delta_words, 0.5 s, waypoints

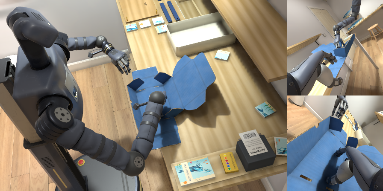R -81 1233 988, 14 99 4, -17 -1 99, 81, tips 14 0 124, 22 96 126, 7 96 125, -10 41 64, -21 39 58. L -263 1207 1245, 40 83 -40, -56 56 61, 55, tips 15 -12 124, 24 -81 126, 6 -82 125, -10 -40 67, -21 -39 59. Base. Camera 2030, -10 75 66, 99 13 0

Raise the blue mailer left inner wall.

R down 14 near 5 tipnear 1 open 2t502498500i501500500m500500500r500500500l501500499 L left 40 down 40 near 10 tipnear 12 ccw 12 tipright 13t499500500i500500500m500501500r500500500l501499499 B500500501
